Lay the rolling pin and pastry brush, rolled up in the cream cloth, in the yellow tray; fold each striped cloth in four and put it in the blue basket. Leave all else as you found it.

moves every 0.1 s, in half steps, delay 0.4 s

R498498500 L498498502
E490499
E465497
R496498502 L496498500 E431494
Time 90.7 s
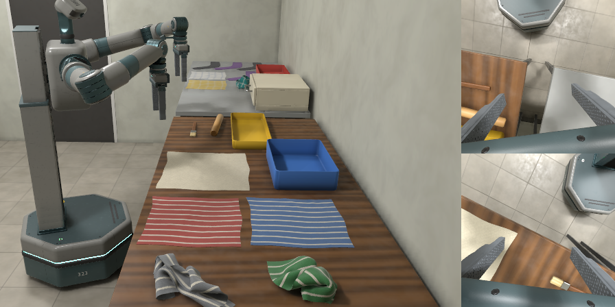C522 R429635684500600500466500594128e384590616 L438623806500600500466500594128e389577872

E399492
E380490
E378490
E394491
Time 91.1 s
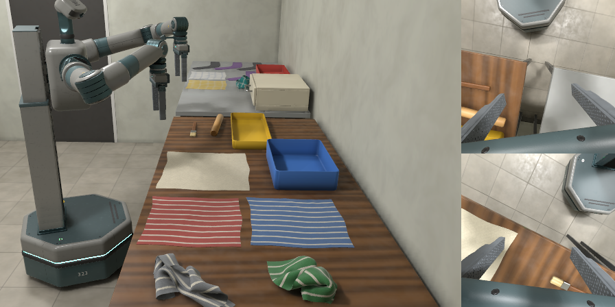C522 R429635684500600500466500594128e384590616 L438623806500600500466500594128e389577872

E427494
hold
hold
hold
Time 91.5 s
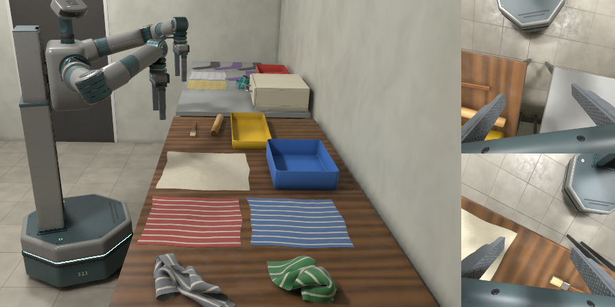C522 R429635684500600500466500594128e384590616 L438623806500600500466500594128e389577872

hold
hold
hold
hold
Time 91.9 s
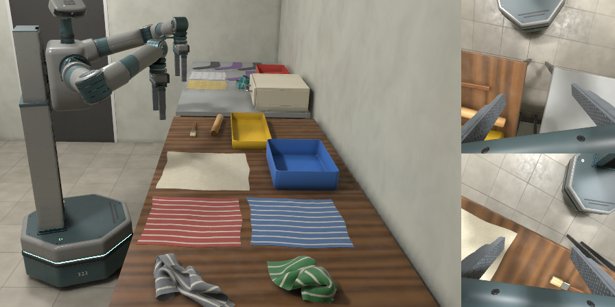C522 R429635684500600500466500594128e384590616 L438623806500600500466500594128e389577872

E508500
E526499
E553498
E582496
E611495
E636494
E656493
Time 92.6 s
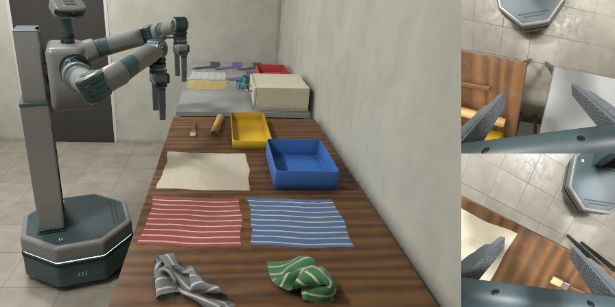C522 R429635684500600500466500594128e384590616 L438623806500600500466500594128e389577872

E669492
E676492
E676492
E669492
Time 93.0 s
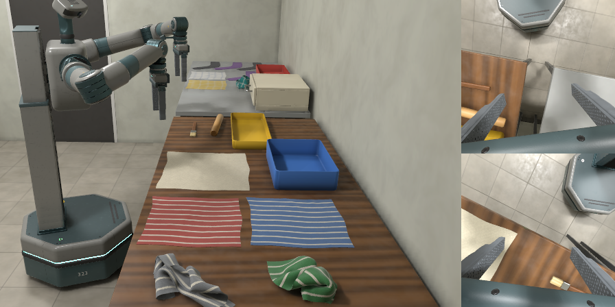C522 R429635684500600500466500594128e384590616 L438623806500600500466500594128e389577872

E656493
E636494
E611495
E581496
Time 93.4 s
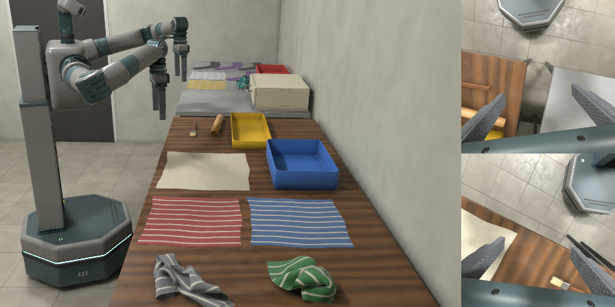C522 R429635684500600500466500594128e384590616 L438623806500600500466500594128e389577872

E549498
hold
hold
hold
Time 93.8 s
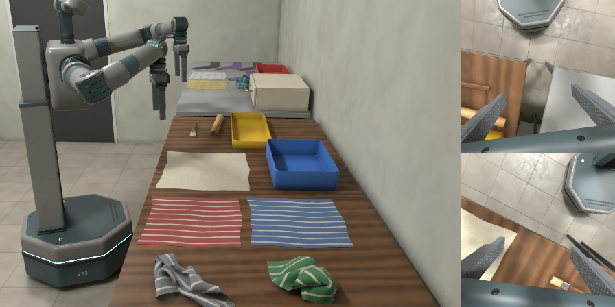C522 R429635684500600500466500594128e384590616 L438623806500600500466500594128e389577872

hold
hold
hold
E499500
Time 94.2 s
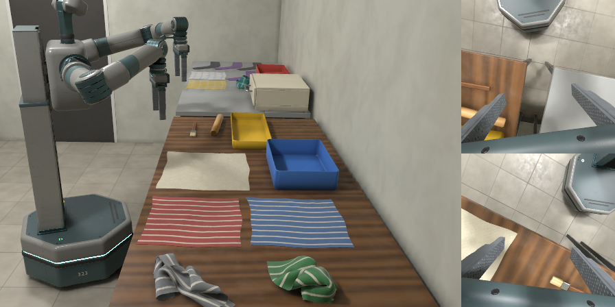C522 R429635684500600500466500594128e384590616 L438623806500600500466500594128e389577872

E484506
E456518
E421532
E394543
E384547
E394543
E424531
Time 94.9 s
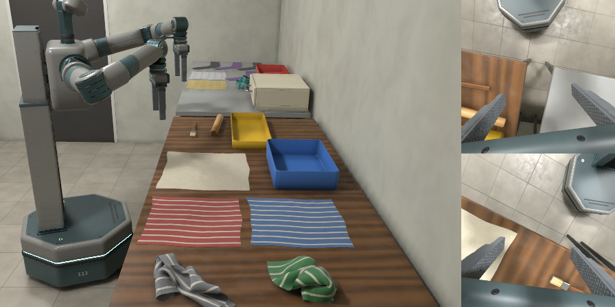C522 R429635684500600500466500594128e384590616 L438623806500600500466500594128e389577872

hold
hold
hold
hold
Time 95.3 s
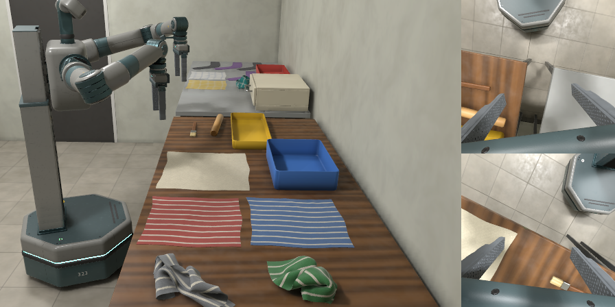C522 R429635684500600500466500594128e384590616 L438623806500600500466500594128e389577872

hold
hold
hold
B500498499
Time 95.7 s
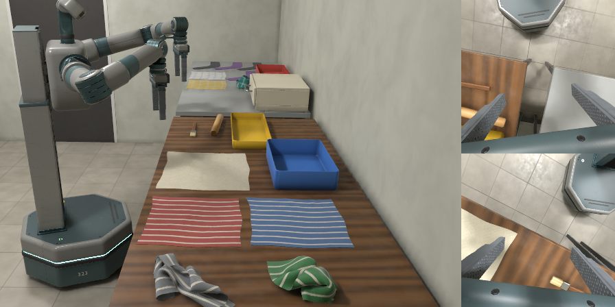C522 R429635684500600500466500594128e384590616 L438623806500600500466500594128e389577872

B499492497
B497483493
B496473489
B495465485
B494457482
B492451479
